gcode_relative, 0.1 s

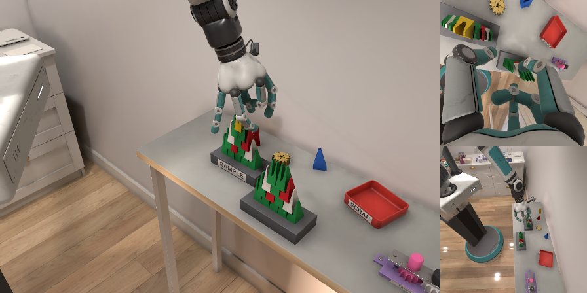R 569 181 221, 33 -12 -93, -3 -99 12, 54, tips 0 -57 146, 26 -8 147, -12 -17 93, -15 22 147, -95 -31 143. Base. Camera 352 -503 652, 16 80 -58, 98 -20 -2

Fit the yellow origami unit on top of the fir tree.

G91 G1 X0.2 Y23.6 Z2.4 A0.4 B-0.3 C3.1 S53.4
